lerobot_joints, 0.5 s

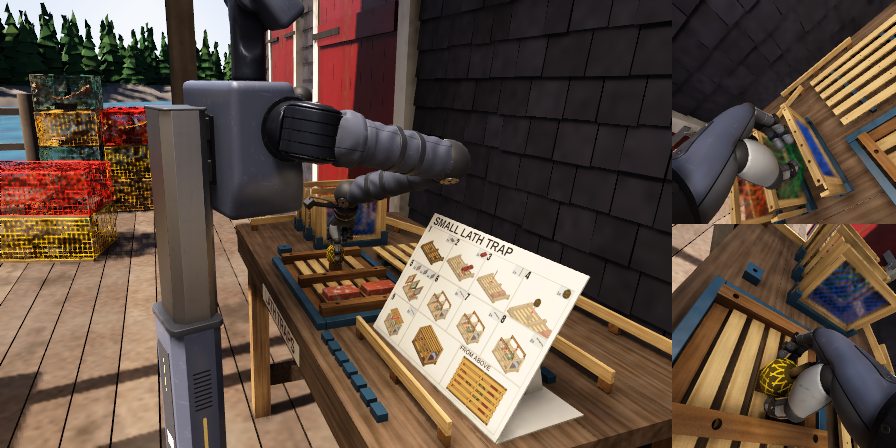R joints 79 10 -115 110 36 -46 61, 360 117 75, -1 -1 -100, 44 90 -2, 58, tips 15 10 124, 24 82 125, 6 82 125, -10 41 59, -21 40 53. L joints 53 77 -39 119 76 -72 23, 490 331 311, 0 0 -100, -96 28 0, 22, tips 15 -28 124, 24 -65 125, 6 -66 125, -10 -40 66, -21 -39 59. Torso joints 819. Base. Camera -408 -1009 545, 54 80 -27, 83 -56 2
{"right_j1.pos": 79.1, "right_j2.pos": 9.6, "right_j3.pos": -115.1, "right_j4.pos": 109.5, "right_j5.pos": 36.4, "right_j6.pos": -45.6, "right_j7.pos": 60.8, "right_grip.pos": 60, "right_thumb_x.pos": 15.2, "right_thumb_y.pos": 9.6, "right_thumb_z.pos": 124.5, "right_index_x.pos": 24.2, "right_index_y.pos": 82.5, "right_index_z.pos": 125.3, "right_middle_x.pos": 6.3, "right_middle_y.pos": 82.3, "right_middle_z.pos": 125.5, "right_ring_x.pos": -10.1, "right_ring_y.pos": 41.3, "right_ring_z.pos": 58.7, "right_little_x.pos": -21.3, "right_little_y.pos": 39.9, "right_little_z.pos": 52.9, "left_j1.pos": 52.7, "left_j2.pos": 76.9, "left_j3.pos": -39.0, "left_j4.pos": 119.2, "left_j5.pos": 75.8, "left_j6.pos": -72.2, "left_j7.pos": 22.7, "left_grip.pos": 23, "left_thumb_x.pos": 15.3, "left_thumb_y.pos": -27.8, "left_thumb_z.pos": 124.3, "left_index_x.pos": 24.0, "left_index_y.pos": -65.0, "left_index_z.pos": 125.1, "left_middle_x.pos": 6.2, "left_middle_y.pos": -65.5, "left_middle_z.pos": 125.4, "left_ring_x.pos": -9.8, "left_ring_y.pos": -40.1, "left_ring_z.pos": 66.1, "left_little_x.pos": -21.5, "left_little_y.pos": -39.4, "left_little_z.pos": 59.1, "t1.pos": 818.8, "forward.pos": 0.0, "left.pos": 0.0, "turn_left.pos": 0.0}

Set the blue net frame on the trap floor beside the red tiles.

{"right_j1.pos": 82.1, "right_j2.pos": 10.1, "right_j3.pos": -113.3, "right_j4.pos": 112.0, "right_j5.pos": 40.0, "right_j6.pos": -47.1, "right_j7.pos": 60.2, "right_grip.pos": 62, "right_thumb_x.pos": 15.2, "right_thumb_y.pos": 9.8, "right_thumb_z.pos": 124.5, "right_index_x.pos": 24.2, "right_index_y.pos": 83.9, "right_index_z.pos": 125.3, "right_middle_x.pos": 6.3, "right_middle_y.pos": 84.0, "right_middle_z.pos": 125.4, "right_ring_x.pos": -10.1, "right_ring_y.pos": 40.4, "right_ring_z.pos": 64.5, "right_little_x.pos": -20.8, "right_little_y.pos": 39.1, "right_little_z.pos": 57.9, "left_j1.pos": 52.1, "left_j2.pos": 76.1, "left_j3.pos": -39.4, "left_j4.pos": 117.4, "left_j5.pos": 76.9, "left_j6.pos": -70.9, "left_j7.pos": 17.8, "left_grip.pos": 33, "left_thumb_x.pos": 15.3, "left_thumb_y.pos": -23.8, "left_thumb_z.pos": 124.3, "left_index_x.pos": 24.0, "left_index_y.pos": -70.0, "left_index_z.pos": 125.1, "left_middle_x.pos": 6.2, "left_middle_y.pos": -70.5, "left_middle_z.pos": 125.4, "left_ring_x.pos": -9.8, "left_ring_y.pos": -40.1, "left_ring_z.pos": 66.3, "left_little_x.pos": -21.4, "left_little_y.pos": -39.4, "left_little_z.pos": 59.1, "t1.pos": 818.9, "forward.pos": 0.0, "left.pos": 0.0, "turn_left.pos": 0.0}
